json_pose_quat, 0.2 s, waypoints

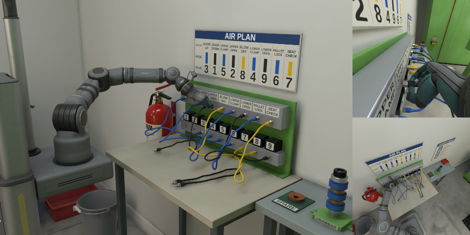R 627 -140 1052, 64 -16 -75, -24 -97 0, 0, tips 8 30 89, 15 47 93, 5 38 52. Base. Camera -356 -1190 1426, 58 77 -28, 80 -60 0
{"arm": {"position": [0.627, -0.140, 1.052], "rotation": [0.043, 0.928, -0.113, 0.351], "gripper": 0.000, "thumb": [0.008, 0.030, 0.089], "index": [0.015, 0.047, 0.093], "middle": [0.005, 0.038, 0.052]}, "base": [0.000, 0.000, 0.000]}

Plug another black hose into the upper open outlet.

{"arm": {"position": [0.635, -0.136, 1.054], "rotation": [0.046, 0.925, -0.118, 0.358], "thumb": [0.018, 0.054, 0.072], "index": [0.022, 0.022, 0.071], "middle": [0.005, 0.038, 0.053]}}
